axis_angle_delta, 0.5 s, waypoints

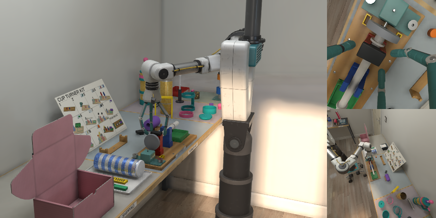R 453 -339 124, 0 0 -100, 100 -9 0, 64, tips 0 -63 199, 23 13 200, -23 13 200. Base. Camera -260 1599 869, 31 -90 -30, -95 -32 0

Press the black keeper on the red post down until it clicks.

position: -0.7 0.1 2.3; gripper: 6.5; thumb: 0.0 -0.1 0.0; index: 0.0 0.0 0.0; middle: 0.0 0.0 0.0
